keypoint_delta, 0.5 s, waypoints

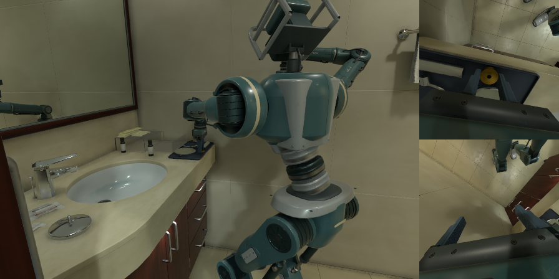R 373 88 1176, 0 100 0, -84 0 -55, 110. L -56 380 1260, 0 100 0, -25 0 -97, 37. Base. Camera 406, 0 25 97, 100 2 0

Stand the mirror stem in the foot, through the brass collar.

R500500500 L500448500503500510497500491 B500500500
